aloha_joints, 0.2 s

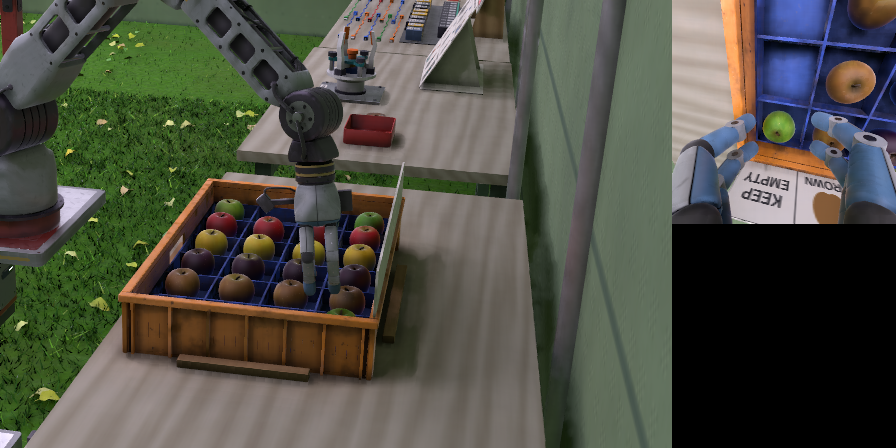R joints 22 38 90 -8 42 -115, 895 -269 127, 14 -15 -98, -13 98 -17, 62, tips 18 -39 147, 18 39 146, -18 39 146, -18 -39 147. Torso joints 378. Base. Camera 1075 -1788 797, -10 93 -35, 99 13 6
[0.386, 0.655, 1.571, -0.136, 0.735, -2.004, 0.49, 0.018, -0.039, 0.147, 0.018, 0.039, 0.146, -0.018, 0.039, 0.146, -0.018, -0.039, 0.147, 0.378, 0.000, 0.000, 0.000]

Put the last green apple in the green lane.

[0.386, 0.708, 1.486, -0.124, 0.752, -2.024, 0.49, 0.018, -0.039, 0.147, 0.018, 0.039, 0.146, -0.018, 0.039, 0.146, -0.018, -0.039, 0.147, 0.378, 0.000, 0.000, 0.000]
